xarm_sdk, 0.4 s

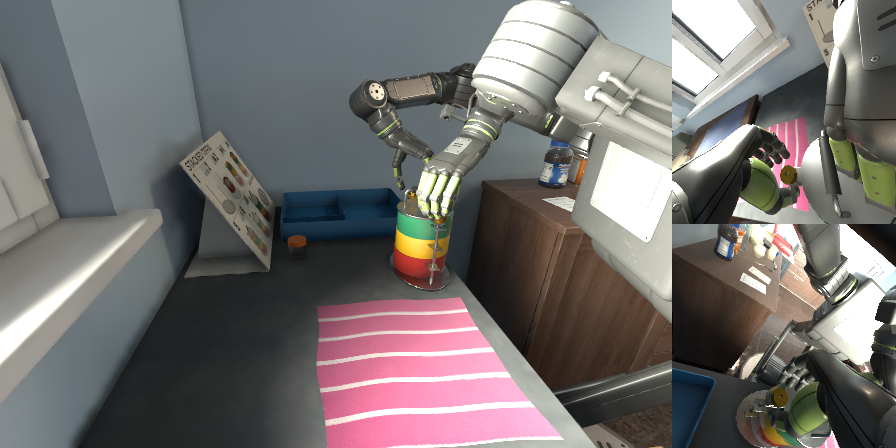R 414 -208 181, -4 0 -100, -100 3 4, 37, tips 15 21 124, 21 72 125, 4 74 125, -13 73 121, -28 75 109. L 370 -65 181, 2 3 -100, -75 -66 -4, 38, tips 15 -20 124, 21 -72 125, 4 -73 126, -12 -73 122, -27 -76 109. Base. Camera 456 565 420, 17 -90 -41, -98 -18 -1
right.set_servo_cartesian([414.1, -208.3, 180.6, 177.8, -0.3, -91.5])
right.set_gripper_position(332)
right.move_thumb(15.5, 20.6, 124.1)
right.move_index(21.4, 72.5, 125.3)
right.move_middle(4.4, 73.6, 124.8)
right.move_ring(-12.5, 73.3, 121.2)
right.move_little(-27.9, 75.3, 109.2)
left.set_servo_cartesian([370.4, -65.3, 181.0, -178.0, 0.7, -48.8])
left.set_gripper_position(334)
left.move_thumb(14.8, -20.2, 124.2)
left.move_index(21.4, -72.4, 124.9)
left.move_middle(3.9, -73.4, 125.5)
left.move_ring(-12.5, -73.3, 121.8)
left.move_little(-27.2, -76.1, 108.7)
base.move(0.0, 0.0, 0.0)

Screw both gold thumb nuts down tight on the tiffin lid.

right.set_servo_cartesian([414.6, -207.1, 177.3, 177.8, -0.3, -91.5])
right.set_gripper_position(218)
right.move_thumb(15.5, 30.6, 124.1)
right.move_index(21.4, 62.5, 125.3)
right.move_middle(4.4, 63.6, 124.8)
right.move_ring(-12.5, 63.3, 121.2)
right.move_little(-27.9, 64.3, 109.2)
left.set_servo_cartesian([369.6, -65.3, 179.0, -178.0, 0.7, -49.3])
left.set_gripper_position(214)
left.move_thumb(14.8, -31.2, 124.2)
left.move_index(21.4, -63.4, 124.9)
left.move_middle(3.9, -62.4, 124.5)
left.move_ring(-12.5, -62.3, 121.8)
left.move_little(-27.2, -64.1, 108.7)
